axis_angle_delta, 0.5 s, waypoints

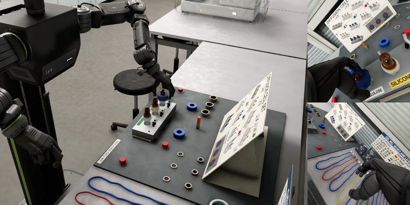R 362 -370 1026, 0 0 -100, 97 26 0, 42, tips 13 12 105, 20 66 105, 5 67 105, -8 33 55, -18 33 50. L 430 284 895, -2 0 -100, -98 -17 2, 55, tips 13 -5 104, 20 -73 105, 5 -73 105, -9 -34 55, -18 -32 50. Base. Camera 858 -802 1602, -33 77 -54, 91 41 3

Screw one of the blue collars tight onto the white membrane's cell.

right position: 0.0 0.0 0.0; gripper: 4.2; thumb: 0.0 0.1 0.0; index: 0.0 0.0 0.0; middle: 0.0 0.0 0.0; ring: 0.0 0.0 -0.1; little: 0.0 0.0 0.0
left position: 0.2 -0.9 -0.1; rotation: -0.03 -0.02 1.00 30.0; gripper: 5.5; thumb: 0.0 0.0 0.0; ring: 0.0 0.0 0.0; little: 0.0 0.0 0.0
base: 0.0 0.0 0.0
